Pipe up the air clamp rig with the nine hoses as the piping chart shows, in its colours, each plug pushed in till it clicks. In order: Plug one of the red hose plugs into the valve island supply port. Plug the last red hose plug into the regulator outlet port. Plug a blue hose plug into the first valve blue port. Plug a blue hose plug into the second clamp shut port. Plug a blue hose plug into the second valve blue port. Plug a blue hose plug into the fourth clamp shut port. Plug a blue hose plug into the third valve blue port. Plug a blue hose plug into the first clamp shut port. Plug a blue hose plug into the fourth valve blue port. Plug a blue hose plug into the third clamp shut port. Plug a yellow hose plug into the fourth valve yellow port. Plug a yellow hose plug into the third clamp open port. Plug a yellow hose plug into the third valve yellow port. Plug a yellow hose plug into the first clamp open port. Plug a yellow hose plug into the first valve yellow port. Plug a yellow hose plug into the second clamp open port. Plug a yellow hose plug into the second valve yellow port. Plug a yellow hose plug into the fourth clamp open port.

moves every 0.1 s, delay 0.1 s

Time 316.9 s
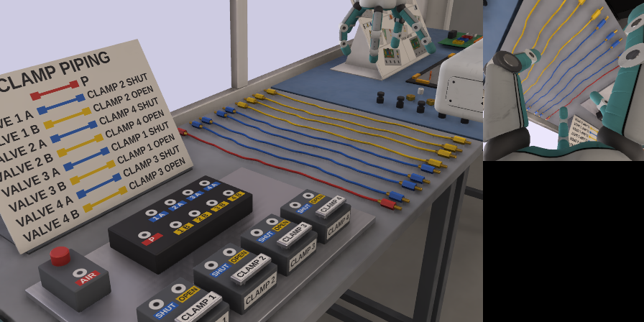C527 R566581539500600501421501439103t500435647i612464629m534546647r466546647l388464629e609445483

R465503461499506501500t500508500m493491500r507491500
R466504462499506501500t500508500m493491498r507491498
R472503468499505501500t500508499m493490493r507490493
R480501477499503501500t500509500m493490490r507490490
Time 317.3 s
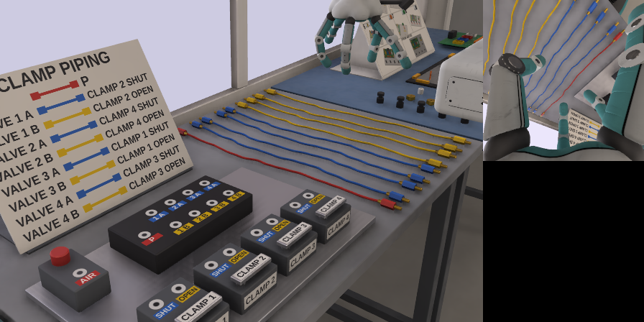C527 R551583522500600501416501446078t500445647i612464629m525535645r475535645l388464629e605445479

R488500486499502501500t500510500m494491488r506491488
R493500492t500511497m494492492r506492492
R497500497500501500500t500512492m494492495r506492495
Rt500511489m494491498r506491498
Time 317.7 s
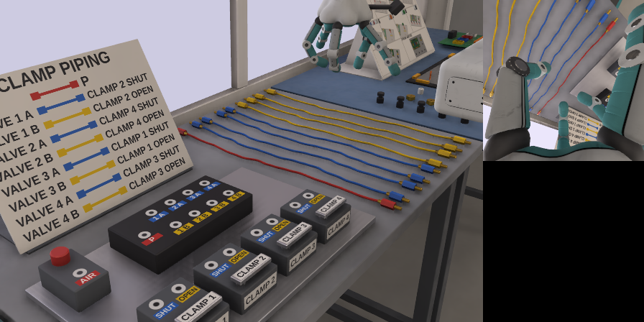C527 R547583518500600501414501448052t500459644i612464629m517524633r482524633l388464629e603445478

R501499500t500511489m494491499r506491499
Rt500510493m497496500r503496500
Rt500509497m497496500r503496500
Rt500507499m497497500r503497500
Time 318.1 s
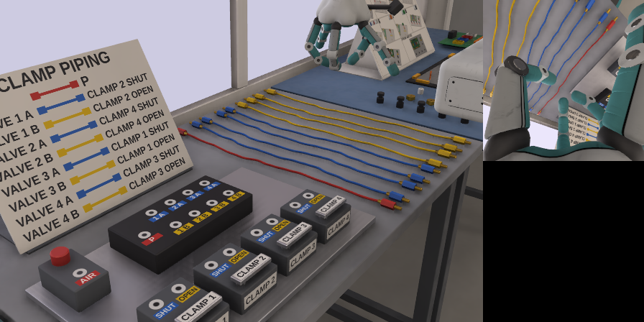C527 R547583518500600501414501448031t500472633i612464629m512517633r488517633l388464629e603445478

Rt500506500
R503499501t500505500
Rt500506500
R502499500t500505500m500499500r500499500
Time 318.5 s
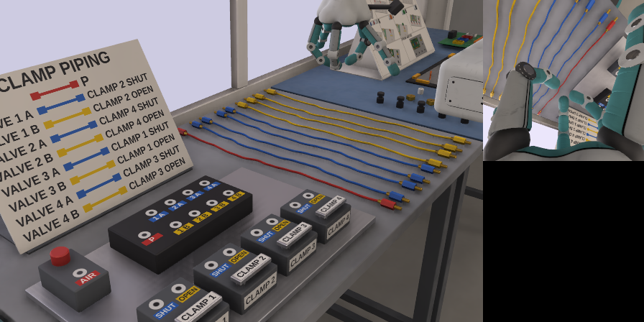C527 R547583518500600501414501448021t500479633i612464629m510514633r490514633l388464629e604445478

Rt500501499m499498499r501498499
Rt500504497i499500502m497496497r503496497l501500502
Rt500501499i500500501m500499499r501499499l500500501
Rt500502501m501501501r499501501 B496505500
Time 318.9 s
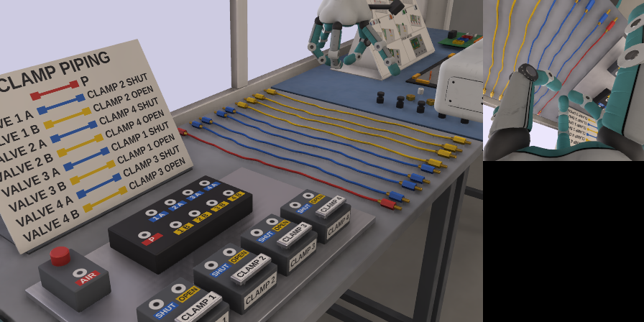C527 R547583518500600501414501448015t500483631i613463629m508512631r492512631l387463629e604445478

B489514500
Rt500500501 B483522500
B478529500
Ri501500499l499500499 B474534500
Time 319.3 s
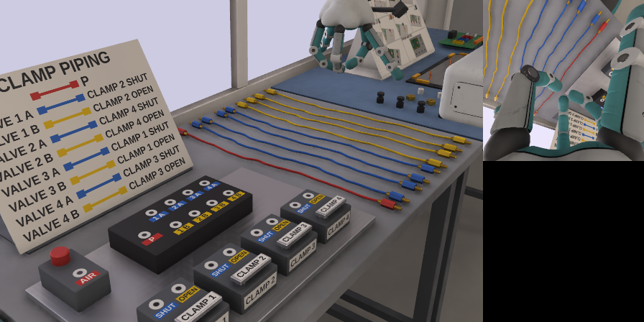C527 R547583507500600500414500448018t500483633i612464630m510513633r490513633l388464630e604445467

B472536500
B471536500
B473535499
Ri502499498l498499498 B476531499
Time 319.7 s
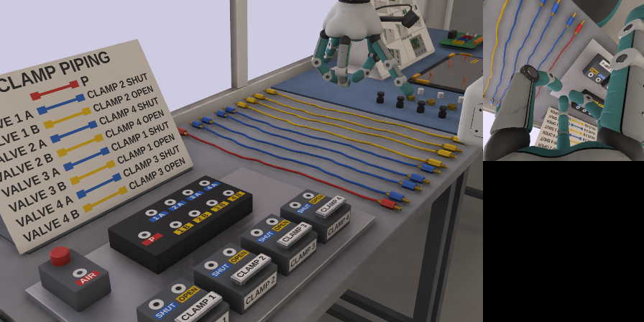C527 R547583486500600501414501448018t500483633i611464631m510514633r490514633l389464631e603445447

B480525500
B486518500
Ri500500499l500500499 B493509500
hold
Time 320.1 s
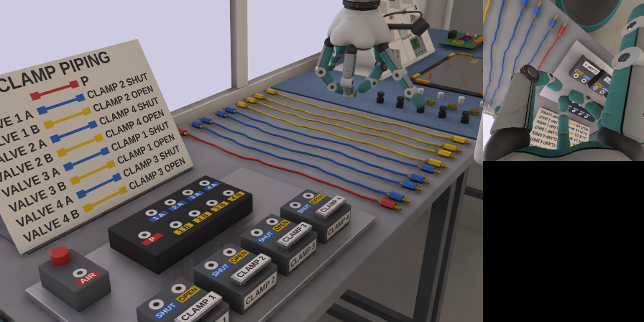C527 R547583476500600501414501448018t500483633i613463629m510514633r490514633l387463629e603445436

hold
Ri503499497l497499497
Ri504499496l496499496
Ri504499496l496499496
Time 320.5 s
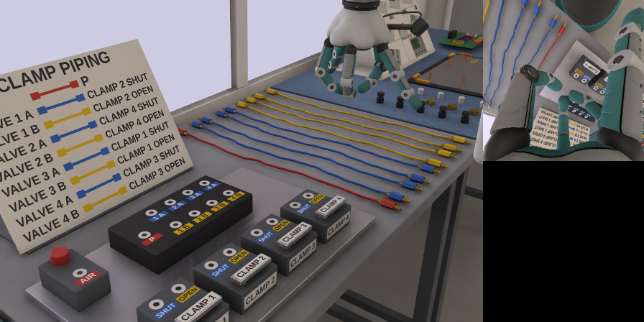C527 R547583477500600501414501448018t500483633i610464632m510514633r490514633l390464632e603445437

Ri504499496l496499496
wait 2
R501500500
R501505500e500505500
R501511500e500512500
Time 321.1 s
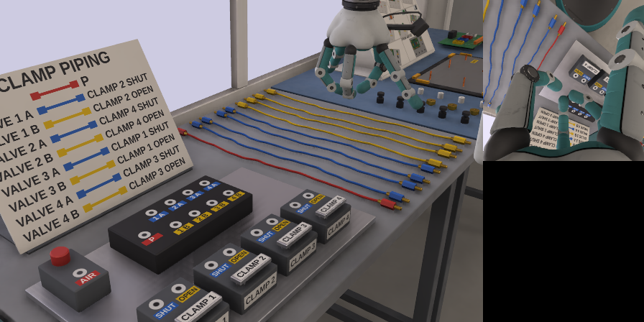C527 R547583476500600501414501448018t500483633i611464631m510514633r490514633l389464631e603446437

R502513500e501515499
R502510500e501511499
hold
hold
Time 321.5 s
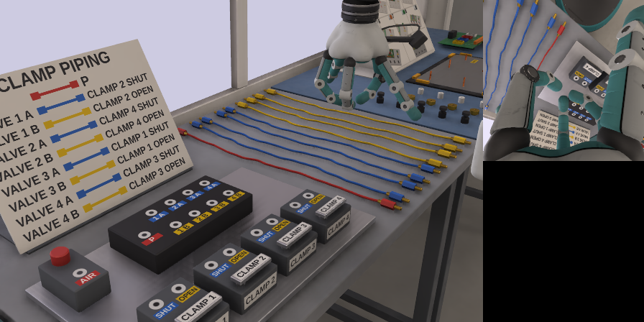C527 R547589476500600501414501448018t500483633i611464631m510514633r490514633l389464631e603451436

R501499501
hold
hold
R505510501500497500500
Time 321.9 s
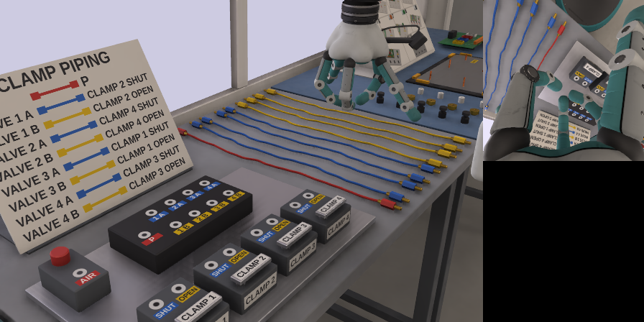C527 R547588476500600501414501448018t500483633i611464631m510514633r490514633l389464631e603451437

R510522502500495501500
R514534503499492501500
R518542505500490500500
R520547505500489500500
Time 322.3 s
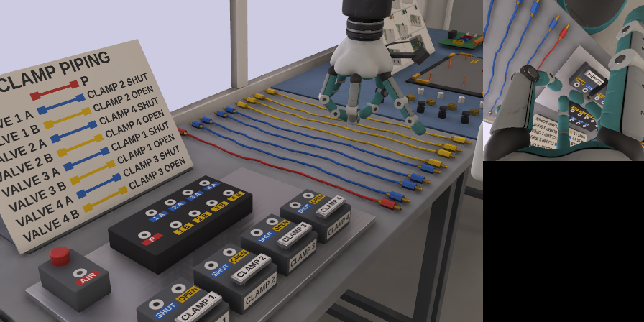C527 R551600477500600500420500440018t500483633i611464631m510514633r490514633l389464631e595454444

R519547505500488500500
R519546504501489500500
R518542504501490500500
R514532503500492500500
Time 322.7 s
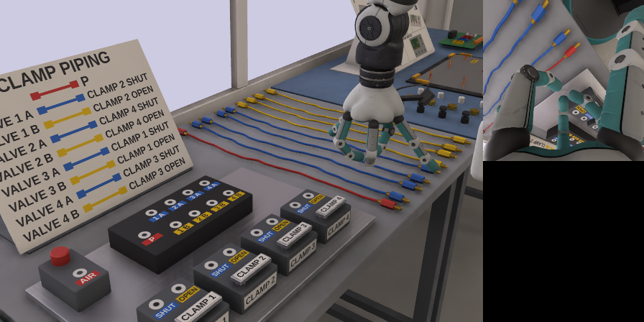C527 R559621480500600500431500427018t500483633i611464631m510514633r490514633l389464631e584464458

R510520502500495501500
R506512501501497501500
R504507500501498500500
hold
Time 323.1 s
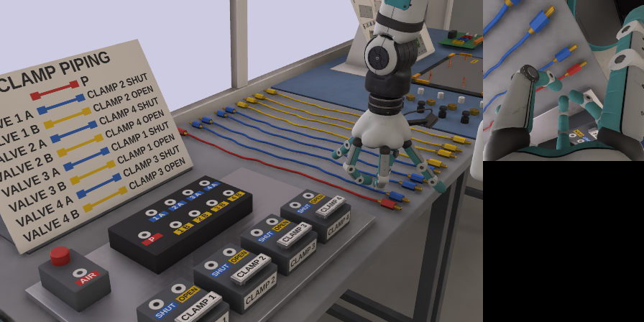C527 R562630481500600500437500422018t500483633i611464631m510514633r490514633l389464631e581469463

R501500500
hold
hold
R501505500
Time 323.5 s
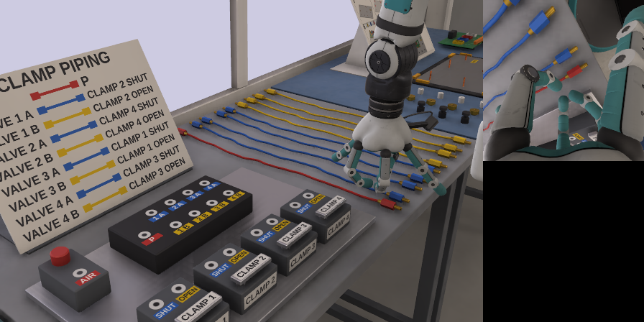C527 R562631481500600500437500422018t500483633i611464631m510514633r490514633l389464631e580469463

R501512499
R500514498499500500500
R500513498
R500512499
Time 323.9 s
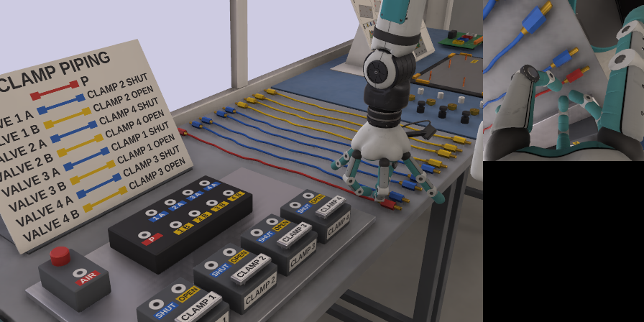C527 R562637480500600499437500422018t500483633i611464631m510514633r490514633l389464631e577474467

R501510499
R500506498
R499503497
R498501496
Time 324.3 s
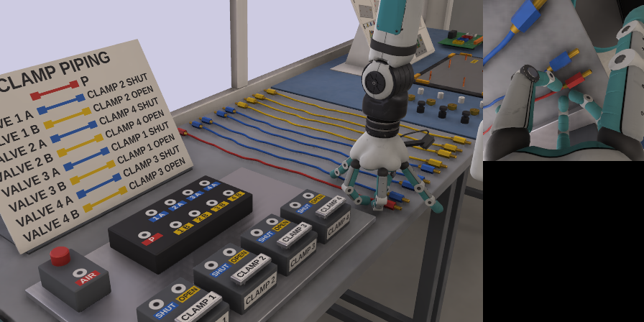C527 R562640479500600499437500422018t500483633i611464631m510514633r490514633l389464631e574477468

R498501496
R499502498
R500503500
R501502500
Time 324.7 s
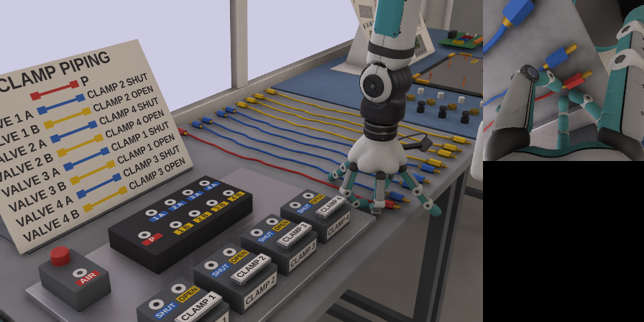C527 R561641478500600500437500422018t500483632i611464631m510513633r490514632l389464631e573478468

hold
hold
Rt500501500i502499498m499499500r501499500l498499498
Rt500504500m497496500r503496500
